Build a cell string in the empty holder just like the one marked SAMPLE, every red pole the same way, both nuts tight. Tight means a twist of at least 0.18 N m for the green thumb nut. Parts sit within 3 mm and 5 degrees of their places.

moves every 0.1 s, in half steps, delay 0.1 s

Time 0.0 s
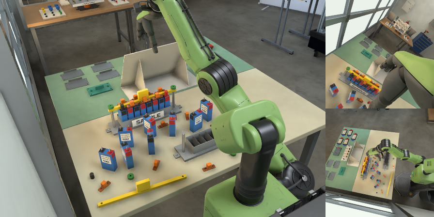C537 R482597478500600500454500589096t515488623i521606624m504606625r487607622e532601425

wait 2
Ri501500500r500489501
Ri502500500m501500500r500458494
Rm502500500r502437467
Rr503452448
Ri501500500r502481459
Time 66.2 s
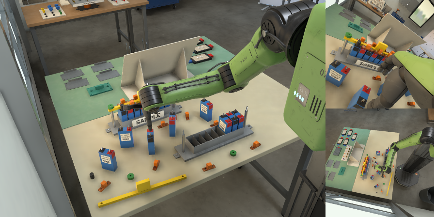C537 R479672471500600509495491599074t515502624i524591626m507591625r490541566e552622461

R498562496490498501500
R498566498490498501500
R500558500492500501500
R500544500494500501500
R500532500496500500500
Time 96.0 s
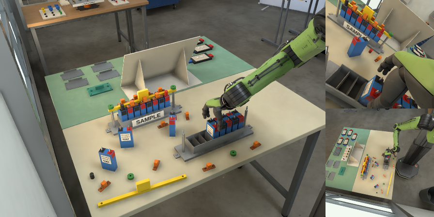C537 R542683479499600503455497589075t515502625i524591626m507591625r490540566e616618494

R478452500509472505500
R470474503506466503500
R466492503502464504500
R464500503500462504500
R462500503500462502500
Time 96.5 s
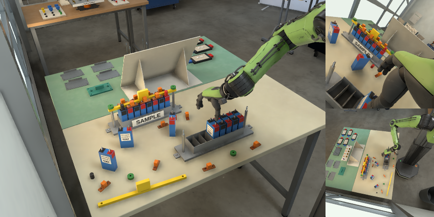C537 R536672480493599509435488575075t515502625i524591626m507591625r490540566e610604503

R462500503502462502500
R462500503502462500500
R460498502500462500500
R460498502500462500500
R460500504500462498500
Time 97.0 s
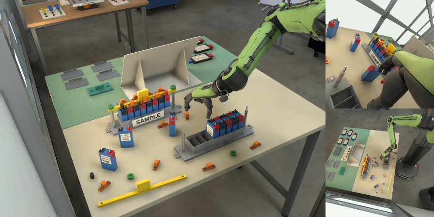C537 R526672481489599507413487548075t515502625i524591626m507591625r490540566e601590509

R460500504500462498500
R462498503500462498500
R462496505500464498500
R465494507500464498500
R467494507498462498500
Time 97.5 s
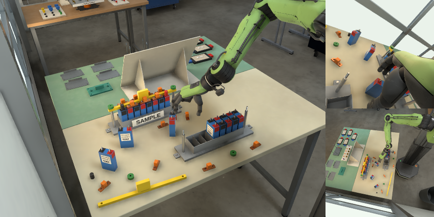C537 R515672482489599503402489514075t515502625i524591626m507591625r490540566e590578510

R469490509498462496500
R469486511500462496500
R471482511500462498500
R475478508498462498500
R477474510498464498500
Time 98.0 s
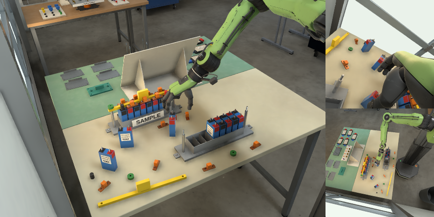C537 R507669484492600499403491479075t515502625i524591626m507591625r490540566e581570509

R481472512500464498500
R483470512500462498500
R487466513500462498500
R487462513498462498500
R491458513500462498500
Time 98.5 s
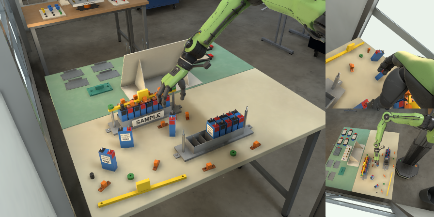C537 R502661487494600495416493446075t515502625i524591626m507591625r490540566e573563506

R493454513500462498500
R495452512500464498500
R497452512500462498500
R499450512500462498500
R501448512500462498500
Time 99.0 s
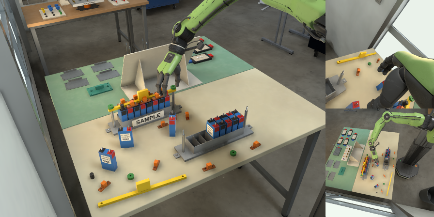C537 R500649491498600494440494421075t515502625i524591626m507591625r490540566e567557502

R503446512500462498500
R503444512500462498500
R503444510500462498500
R505444510502462498500
R505446510502464496500
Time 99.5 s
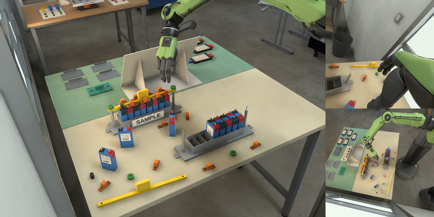C537 R500634494501600494471494404075t515502625i524591626m507591625r490540566e560551497

R505454508500470498500
R505466506500478498500
R504482502
R502494500
R500500500500500500500
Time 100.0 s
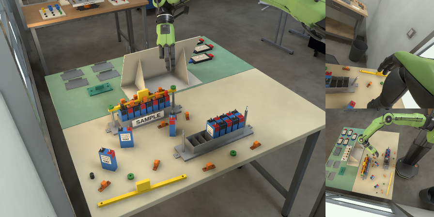C537 R502624496504600495494495400075t515502625i524591626m507591625r490540566e555549493

R500500500
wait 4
R500500498
hold
hold
hold
R500504500
R500512500e500512500
R500522500e500524500
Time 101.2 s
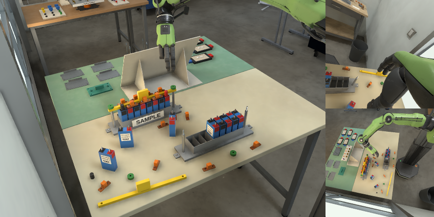C537 R502625496503600495494495400075t515502625i524591626m507591625r490540566e555549493

R500530500e500534500
R500538500e500538500
R500548500e500542500
R500554500e500546500
R500550500e500546500
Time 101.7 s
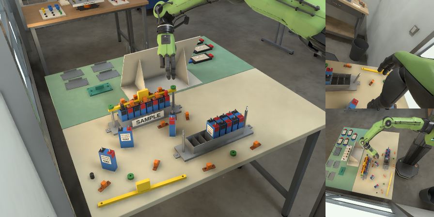C537 R502635496504600495494495400075t515502625i524591626m507591625r490540566e555558493

R500546500e500544500
R498546500e500544500
R498546498e500544500
R500546498e500544500
R500544500e500544500
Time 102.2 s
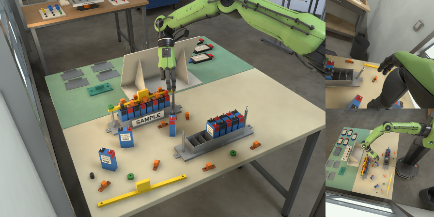C537 R502648496503600495494495400075t515502625i524591626m507591625r490540566e555571493

R500544500e500544500
R498548500e500544500
R498548500e500544500
R500544500e500544500
R500544500e500544500
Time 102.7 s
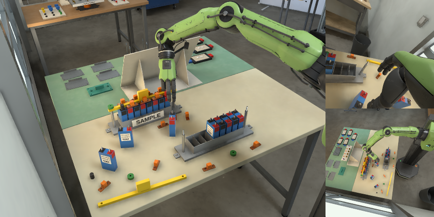C537 R502661496503600495494495400075t515502625i524591626m507591625r490540566e555583493

R498546500e500544500
R498546500e500544500
R500544500e500544500
R500544500e500544500
R500544500e500544500
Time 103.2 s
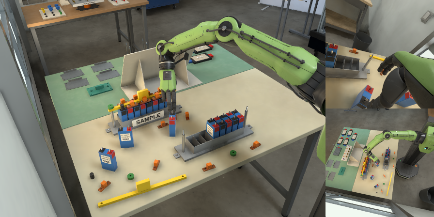C537 R502673496504600495494495400075t515502625i524591626m507591625r490540566e555596493

R498540500e500544500
R498530500e500538498
R500520498e500524500
Re500510500
hold
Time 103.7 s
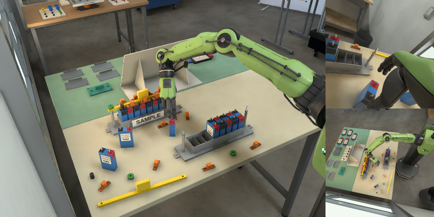C537 R501681496504600494495495400075t515502625i524591626m507591625r490540566e555606493

hold
R500502500
hold
hold
R502514502502502502500
R503532506504504504500
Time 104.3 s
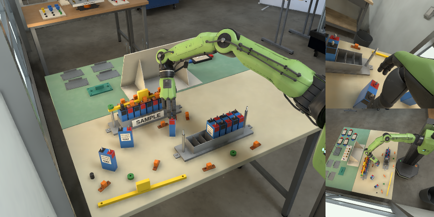C537 R501681496504600495494495400075t515502625i524591626m507591625r490540566e555606493

R503542506506504503500
R500540502506502503500
R500530498504502504500
R500522498504502502500
R500512500
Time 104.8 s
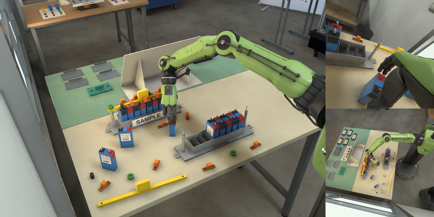C537 R502690497501600499492499400075t515502625i524591626m507591625r490540566e555608494

hold
hold
R500500498t500501500i500499500m500498500
Rt500504500i500496500m500495500
Rt500505500m500495500
R500500500i500496500m500495500
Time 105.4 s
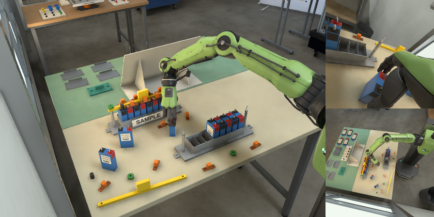C537 R502692497500600501491501400069t515504625i524588626m507588625r490540566e555608494

Rt500504500i500496500m500495500
Rt500504500i500496500m500495500
Rt500504500i500495500m500495500
Rt500504500i500495500m499500500
Rt500504500i500495500m500502500
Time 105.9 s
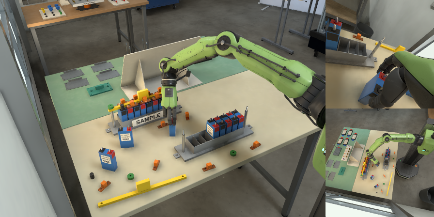C537 R502692497500600501491501400057t515510625i524582626m507582625r490540566e555608494

Rt500504500i499500500m500502500
Rt500501500i499499500m500499500
Rt500512499i499493499m500493499r500500498
Rt501524496i499487498m500487498r500500497
R500496500t502531493i499483497m500485497r500500497
R498488500498500500500m499487497r500500497
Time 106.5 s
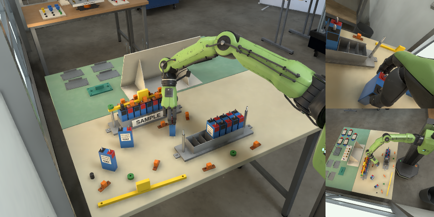C537 R502692497500600501491501400051t515514624i523580625m507580625r490540564e555608494

R496472502496498498500t503532492i499481497m499485496r500500497
R496454504496498496500r500500497
R496458502r500500497
R498478500498500498500
Rr500501498
